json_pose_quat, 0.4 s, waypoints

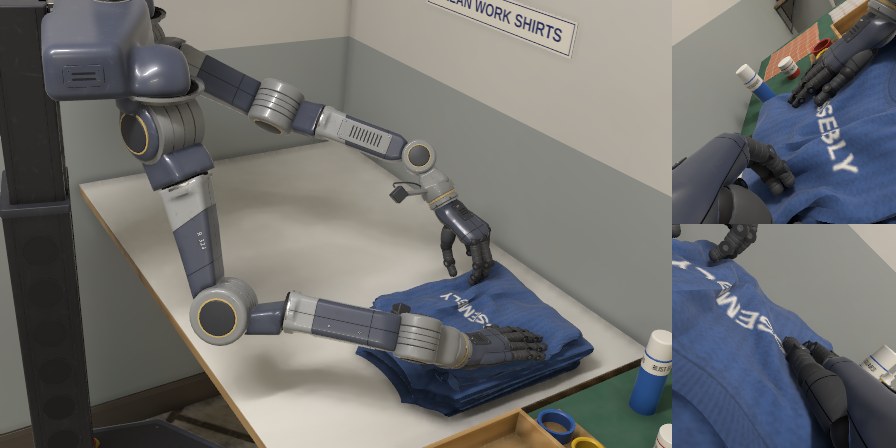R 596 -426 820, 37 8 -92, 90 20 38, 30, tips 56 104 75, 27 143 97, 4 153 102, -18 145 98, -39 123 85. L 636 -222 897, 8 -14 -99, -49 86 -16, 33, tips 15 -23 124, 23 -71 125, 6 -71 125, -10 -40 67, -22 -39 60. Base. Camera -52 -1373 1692, 30 83 -47, 95 -31 7
{"right": {"position": [0.596, -0.426, 0.820], "rotation": [0.122, 0.614, 0.765, 0.151], "gripper": 0.030, "thumb": [0.056, 0.104, 0.075], "index": [0.027, 0.143, 0.097], "middle": [0.004, 0.153, 0.102], "ring": [-0.018, 0.145, 0.098], "little": [-0.039, 0.123, 0.085]}, "left": {"position": [0.636, -0.222, 0.897], "rotation": [0.020, -0.254, 0.964, -0.078], "gripper": 0.033, "thumb": [0.015, -0.023, 0.124], "index": [0.023, -0.071, 0.125], "middle": [0.006, -0.071, 0.125], "ring": [-0.010, -0.040, 0.067], "little": [-0.022, -0.039, 0.060]}, "base": [0.000, 0.000, 0.000]}

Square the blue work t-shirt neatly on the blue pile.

{"right": {"position": [0.595, -0.426, 0.814], "rotation": [0.112, 0.614, 0.769, 0.141], "gripper": 0.015, "index": [0.027, 0.138, 0.103], "middle": [0.004, 0.150, 0.105], "ring": [-0.018, 0.143, 0.099]}, "left": {"position": [0.636, -0.223, 0.886], "rotation": [0.021, -0.254, 0.964, -0.077], "ring": [-0.010, -0.041, 0.067], "little": [-0.021, -0.039, 0.060]}}
